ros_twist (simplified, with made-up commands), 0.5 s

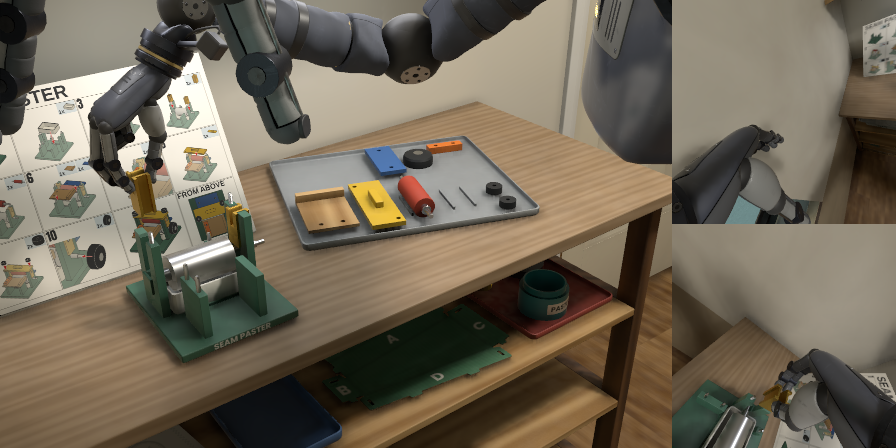R 648 -100 211, 0 0 -100, 76 65 0, 15, tips 15 31 124, 23 60 126, 6 61 125, -10 43 56, -22 42 51. L 398 464 514, 0 0 -100, -100 0 0, 96, tips 15 12 123, 21 -106 124, 4 -106 125, -13 -107 122, -28 -104 102. Base. Camera 282 738 619, 12 -87 -48, -99 -12 -4

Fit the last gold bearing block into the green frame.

right_twist: {linear: {x: 0.003, y: 0.002, z: -0.052}, angular: {x: 0.00, y: 0.01, z: 0.01}}
right_gripper: {position: 0.001}
right_thumb: {thumb_x: 0.000, thumb_y: 0.000, thumb_z: 0.000}
right_index: {index_x: 0.000, index_y: 0.000, index_z: 0.000}
right_middle: {middle_x: 0.000, middle_y: 0.000, middle_z: 0.000}
right_ring: {ring_x: 0.000, ring_y: 0.000, ring_z: 0.000}
right_little: {little_x: 0.000, little_y: 0.000, little_z: 0.000}
left_twist: {linear: {x: 0.000, y: 0.000, z: 0.000}, angular: {x: 0.00, y: 0.00, z: 0.00}}
left_gripper: {position: 0.096}
left_thumb: {thumb_x: 0.000, thumb_y: 0.000, thumb_z: 0.000}
left_index: {index_x: 0.000, index_y: 0.000, index_z: 0.000}
left_middle: {middle_x: 0.000, middle_y: 0.000, middle_z: 0.000}
left_ring: {ring_x: 0.000, ring_y: 0.000, ring_z: 0.000}
left_little: {little_x: 0.000, little_y: 0.000, little_z: 0.000}
cmd_vel: {linear: {x: 0.000, y: 0.000}, angular: {z: 0.000}}
